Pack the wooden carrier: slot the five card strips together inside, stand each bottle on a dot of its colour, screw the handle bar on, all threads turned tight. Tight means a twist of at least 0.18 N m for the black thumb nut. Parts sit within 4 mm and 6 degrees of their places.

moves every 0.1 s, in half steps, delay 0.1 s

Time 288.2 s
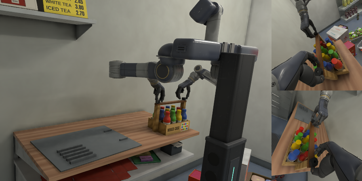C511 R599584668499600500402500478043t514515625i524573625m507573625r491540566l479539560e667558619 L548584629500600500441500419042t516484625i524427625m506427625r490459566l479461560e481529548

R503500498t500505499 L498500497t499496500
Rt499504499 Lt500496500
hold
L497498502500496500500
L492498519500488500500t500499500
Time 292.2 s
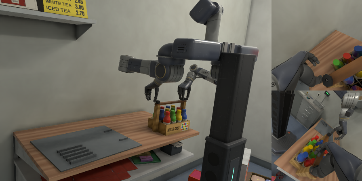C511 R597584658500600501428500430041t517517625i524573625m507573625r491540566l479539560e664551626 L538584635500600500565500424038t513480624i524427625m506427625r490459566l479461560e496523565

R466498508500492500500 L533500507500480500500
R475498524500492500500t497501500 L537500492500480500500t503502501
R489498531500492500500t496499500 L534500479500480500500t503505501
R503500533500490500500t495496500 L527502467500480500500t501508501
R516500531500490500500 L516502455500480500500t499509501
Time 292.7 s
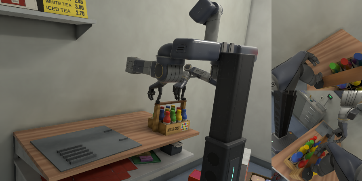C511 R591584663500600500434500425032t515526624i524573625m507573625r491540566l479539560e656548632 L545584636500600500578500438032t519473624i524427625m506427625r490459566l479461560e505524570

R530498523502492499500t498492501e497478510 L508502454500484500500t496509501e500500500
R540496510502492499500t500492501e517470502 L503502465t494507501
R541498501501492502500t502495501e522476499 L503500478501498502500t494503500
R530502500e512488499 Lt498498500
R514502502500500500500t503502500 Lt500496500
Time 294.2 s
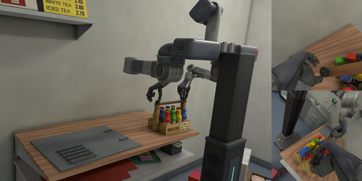C511 R601584664500600500440500420038t515520624i524573625m507573625r491540566l479539560e664541630 L539584627500600501584500446039t514481625i524427625m506427625r490459566l479461560e498524566

R485498461e507510492 L484498532
R471500469e494506502 L504500535
R462500484e483502511 L522500529
R461498505t498502499 L536500518t503502501
R467498523 L541500504t503504501
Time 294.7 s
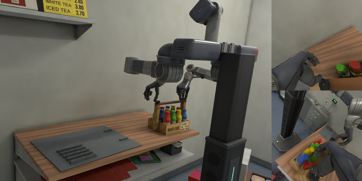C511 R595584657500600500440500420037t518521624i524573625m507573625r491540566l479539560e662543631 L539584636500600500584501446033t513475623i524427625m506427625r490459566l479461560e503524569

R481500535t495499500 L541502488t503507501
R499500538t495496501 L535502473t501510501e513496507
R514498535t496493501 L523502457t498511501
R527498525t499492501 L504500452t496509501
R540498512t501493501 L480500455t495506501
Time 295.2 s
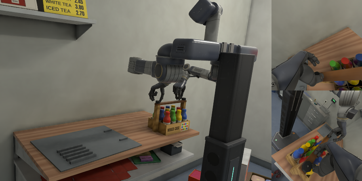C511 R593584666500600500440499420036t512522624i524573625m507573625r491540566l479539560e657541634 L546584631500600501584501446040t519482624i524427625m506427625r490459566l479461560e505524570

R541498494t502496501 L464498470t497500500
R533498474t502499500e533502480 L460498490t499496500
R521498461t502502500e531502481 L463500511
R503500458 L469500526t500497500
R484500462t501503500 L484498532t500498500
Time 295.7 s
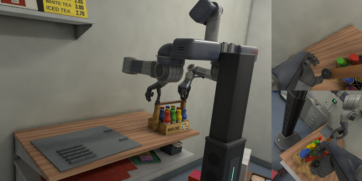C511 R601584662500600500440500420040t514518625i524573625m507573625r491540566l479539560e665542629 L537584628500600500584500446040t514482625i524427625m506427625r490459566l479461560e498524566

R470498470 L504498535t502498500
R462498484t499503499 L522500529500500500500t503498500e535498523
R462498504 L535500519t505500500e538498524
R470500523 L542500506t505503500e532502518
R481500535t496499500 L543502490t504506500e527502515
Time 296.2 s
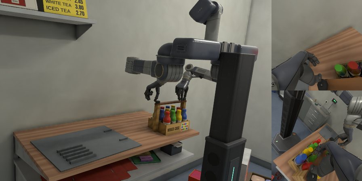C511 R593584658500600500440500420035t518523624i524573625m507573625r491540566l479539560e660542632 L540584636500600500584500446032t515473624i524427625m506427625r490459566l479461560e505524570

R496500538t495496501 L535502473t502509501
R514500535t496493501 L523500457t499511501
R529500525t498492501 L512502453t496510501
R540498512t500492501 L508502464t494507501
R544496494t502494501 L506502478t496500500
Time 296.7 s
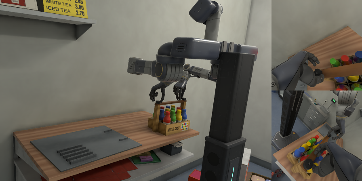C511 R595584667499600500440499420036t511522624i524573625m507573625r491540566l479539560e658540634 L547584629500600500584500446041t517483624i524427625m506427625r490459566l479461560e505525570

R538498474t504496501 Lt498497500
R522500463t503500500e533508480 Lt500496500
R501498459t502503500e520508487 Lt500497500e500496503
R482496463e508506494
R468498469
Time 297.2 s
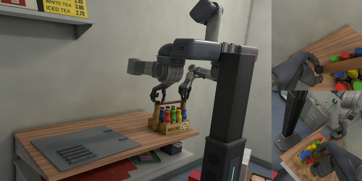C511 R601584660500600500440500420041t515518625i524573625m507573625r491540566l479539560e665542629 L547585628500600500584501446039t515480624i524427625m506427625r490459566l479461560e505524570

R464500482t499503499
R462498504t498503499
R467498523
R480500536t495500500
R495500539t495497501
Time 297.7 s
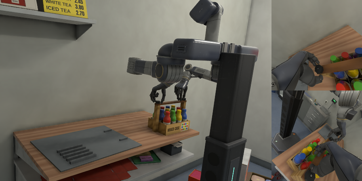C511 R592584660500600500440500420033t518525623i524573625m507573625r491540566l479539560e658542633 L547584627500600500584500446038t515480624i524427625m506427625r490459566l479461560e505524570

R512500536t496494501
R528500527t498492501e498488504
R540498512t500493501e513486497
R542498503e517496492
R528500501t503498501e509498496
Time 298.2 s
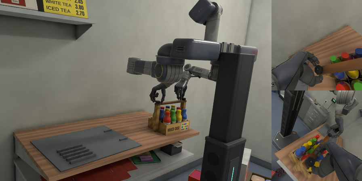C511 R598584668500600500440499420040t512518624i524573625m507573625r491540566l479539560e660540633 L547585628500600500584500446038t515480624i524427625m506427625r490459566l479461560e505524570

R513502500t502501500
Rt502503499
hold
Rt501501500
hold
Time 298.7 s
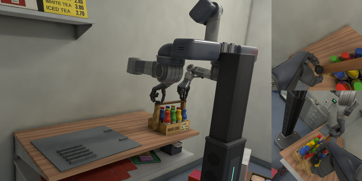C511 R600585668500600500440500420038t515520624i524573625m507573625r491540566l479539560e660540633 L547585628500600500584500446038t515480624i524427625m506427625r490459566l479461560e505524570

hold
R500498497500504500500t500503500i500497500m500497500 L502498496500514500500t500497500i500504500m500503500
R500498497500508500500t500511500i500489500m500489500 L500498497500536500500t500488500i500512500m500512500
Rt500512500i500489500m500489500 L499500498500568500500t500495499i500503499m500502499e446486466
Rt501508498i500497499m499497499r500500499l500500499 L499500496500588500500t501483496i499508498m500507497r500500498l500500498
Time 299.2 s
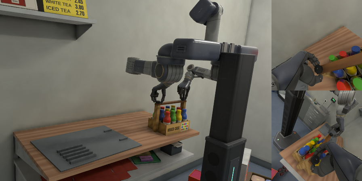C511 R601585668499600500437499422026t515526625i524567625m507568626r491540566l479539560e661540632 L548585628499600500572500431025t515473625i524433626m506434626r490459566l479461560e499523566

Rt502518493i499494497m499493496r500500497l500500497 L501498494502576499500t502473490i498513496m500511495r500500497
Rt503531486i498488495m499487493 L500496497502550499500t503467486i498519494m499517493l501500497e463496468
Rt502524491i498490497m500489495r500500497l501500497 L500496497502524499500r500500497
R499496496500504500500t501524491i498489497r500500497 L500496497502510499500t501467485i497519493m499517493r500500497l501499497
R499496496500514500500t501522492i498490497l501501498 L502496499500514500500
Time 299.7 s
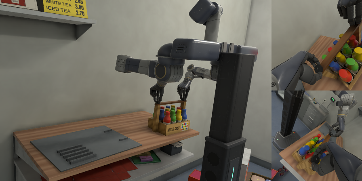C511 R601585668500600500437499422021t516530623i524566624m506567624r491540562l479539556e661540632 L547585628500600500530500405021t518470624i524434625m505435624r490460562l479461556e489522559

R499496496500524500500t501520493i499491497m499490496r499500497l500500498 L502496499500522500500r500500497l500500498
R498496497503528500500l500500498 L500496497502528499500i498519494l500500498
R498496497503530500500t503522492i499490497m499489496r500501497l500500498 L500496497502530499500t500467485r500499497l500500498
R498496497500530500500t503526490i498489497m500487495l500501498e510506493 L500496497500530500500e485496484
R498496497500532500500t504529488i498487496m500485494r500501498 L500498497500534500500t499468486r500499498l500499499
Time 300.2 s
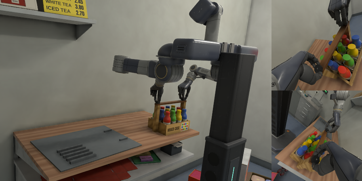C511 R601585668500600500421500439021t515530623i524565624m506567624r490540558l479540553e666543628 L547585628500600500508500400021t518470624i524434625m504435624r490459558l479460553e485522554

R498496497501548502500t504530487i497486496r499501499l500501499 L502498496499550498500
R499496498501566502500t504534486i497483495m499481493r499501499l500501499e542516460 L502498496499566498500t497469487i498517494m501514494r500499499l500499499e481488475
R499496498500560500500t505534485r500501499 L502498496500560500500
R499496498500542500500e515504486 L502498496502540499500t495471487i498516494r500499499l500499499e493498490
R498496501501530502500 L502498496502528499500t494471488m502513495r499499499
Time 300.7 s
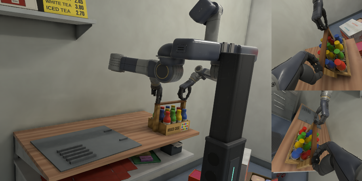C511 R601585668500600499402500480020t511530623i524563625m508567625r490542556l478542551e675547619 L547585628500600500463500407020t520470624i524434625m504436624r490458556l478459551e481520549

R500496503503526500500t510532487i498487495r500501499 L502498496500526500500t493472488
R500498497500492500500 L500500497500492500500t491472488m501512495
hold
R499498498499492498500
hold
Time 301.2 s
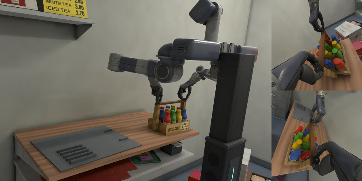C511 R601585668499600499401499484020t512530624i525563625m508567625r490543556l478542551e675547619 L547585628500600500461500408020t519471624i524435625m506436624r489457556l478458551e481520549

Rt510532486m498482492
R500498497500514500500t510530488i497488496m498483493 L500498497500514500500t491470487i497516495m500513495
R500498497502540499500t510528489i497489496m498484493e522504476 L500498497500542500500
R500498497502554499500 L500498497500556500500
R500498497500538500500t510527490m498484494 L500498497502538499500
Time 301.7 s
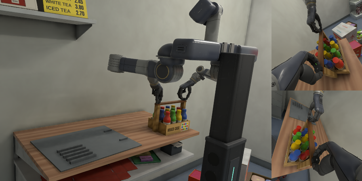C511 R600585667500600499400500502020t512530624i524563625m508567625r490543556l478542551e679548615 L547585628500600500445500417020t520470624i523434625m505436625r489457556l478458551e481524548

Rt512527490i498490497 L502498496502516499500t488470486
L502498496500506500500t486470486
Rt513527490
Rt510520494i498493498m499489496 Lt492478492i499512496m501509496
R502498499502504499500t503506499i499498499m499496499 L502498496500506500500t496494498i500504499m501503499
R502496499502506499500t500499500i500501500m500501500 L502496496500508500500t500501500i500499500m500499500
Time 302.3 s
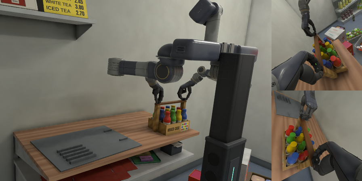C511 R600585667500600499401500512020t511529624i524563625m507567625r490543556l478542551e679549613 L547585628501600500436501423020t521470624i523433625m505437625r489457556l478458551e480526548

Rt500498500i500502500m500502500 Lt499502500i500498500m500497500
R503496500500504500500t500497500i500503500m500503500 L501496494500506500500t498503500i500497500m500497500
R502496499500504500500t500495500i500504500m500503500r500500501 Lt498505500i500496500m500496500
R500496497500504500500t502492500i499509500m499507499r500497503l500499504 L498498497500504500500t496509500i500495500m501492500r501503503l500501501
Rt503494500i499510500m499505499r500498506l500499503 Lt495507500r500502506l501502505
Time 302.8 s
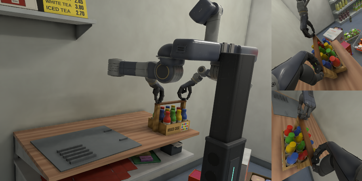C511 R601584668500600499401500517031t511524624i524568625m507572626r490542556l478542551e680548613 L547584628501600500433501426031t521476624i523428625m505431625r489458556l478458551e481527548

Ri499506500m499501500r500499504l501498506 Li501498500m501496500r500501505l501501504
Rt502499500i500501500r500501505 Lt497501500r500500503l501501506
Ri500498500l500500503 L500498497m501500500r500500502
Rr500500503l500500502 Lr500500502l501501503
Rt501498501i500501500m500501500 Lt499501500i500499500m500498500r500500502l500500502
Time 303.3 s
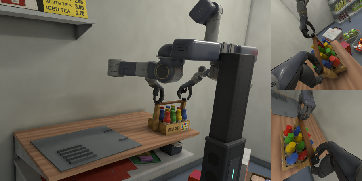C511 R601584668500600499402500517040t514519624i524575625m506575625r490541564l478540558e680548613 L547584628501600500432501427040t516481624i524426625m506426625r490460562l479461558e481527548

R499496498t500495501i500505501m500505500r500500502 L500496497t499505500i500495500m500495500r500500502l500500501
R499490498i500505500r500500501 L499490496r500500502
R500474497500506500500t500497500 L499476496500492500500r500500502
R499458496502514499500e508474504 L499460496500476500500e499456498
R509444496502518499500e514466499 L497444487500468500500e495438494
